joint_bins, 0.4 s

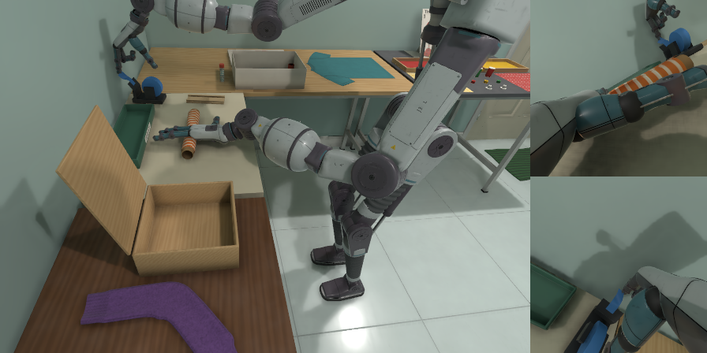R joints 62 22 -13 50 26 -73 -4, 901 -422 917, -18 0 -98, 98 -3 -18, 85, tips 21 -14 152, 22 129 153, 9 55 93. L joints 27 11 -50 87 -37 -49 71, 680 -80 733, 46 -7 -88, -89 0 -46, 119, tips 155 -9 50, 37 -177 119, 6 -190 125. Torso joints 552. Base. Camera 555 830 1384, -13 -76 -64, -99 12 6

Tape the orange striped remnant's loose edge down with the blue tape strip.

130 129 128 123 129 130 125 183 128 128 128 128 128 128 128 128 128 128 128 128 128 128 128 128 255 128 128 128 128 128 128 128 128 128 128 128 128 128
